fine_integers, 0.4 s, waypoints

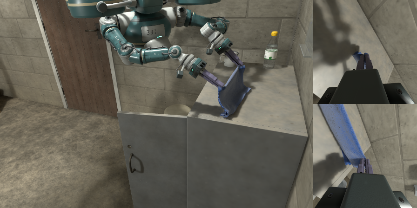R 534 127 1031, 69 52 -50, 61 -5 79, 3. L 375 351 1031, 47 53 -71, 78 11 61, 4. Camera 1237 -397 1435, -82 29 -49, 36 93 -7
53423,12748,103125,15726,19783,14136,314,37522,35133,103148,16724,22841,11691,371

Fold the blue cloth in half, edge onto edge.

50410,9650,98908,15876,20864,13043,0,33599,31617,99078,18490,23807,7508,533
